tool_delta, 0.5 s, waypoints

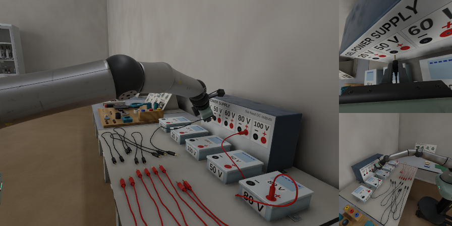R 182 251 900, 36 66 66, 32 57 -75, 13. Base. Camera 375, 1 25 97, 100 -3 0

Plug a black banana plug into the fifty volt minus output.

R504498504501500498487 B500500500
